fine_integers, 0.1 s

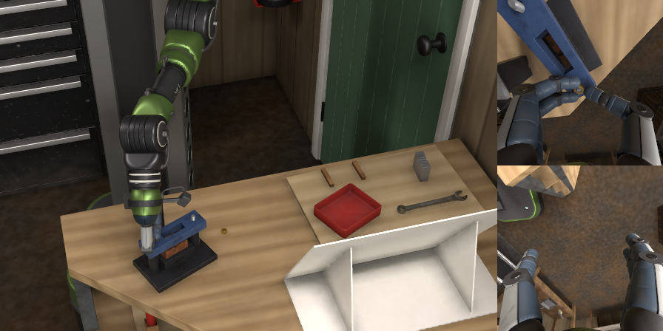R 660 -198 184, 0 0 -100, 100 0 0, 126, tips 0 -75 146, 12 74 147, -12 74 147. L 615 167 101, 0 0 -100, 99 10 0, 5, tips 0 14 130, 12 -9 131, -12 -9 131. Base. Camera 1667 448 1285, -74 -6 -67, -8 100 0
66045,-19822,18449,-22200,-22199,33,12610,0,-7485,14559,1152,7362,14674,-1151,7362,14674,61506,16697,10065,-21056,-23302,19,507,0,1355,12953,1151,-860,13093,-1151,-865,13140,0,0,0

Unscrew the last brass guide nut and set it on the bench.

66068,-19831,18433,-22195,-22194,46,12610,0,-7483,14560,1152,7360,14675,-1151,7360,14675,61599,16681,9811,-21070,-23329,59,0,0,754,12653,1151,-661,12893,-1151,-565,12840,8,-8,-2
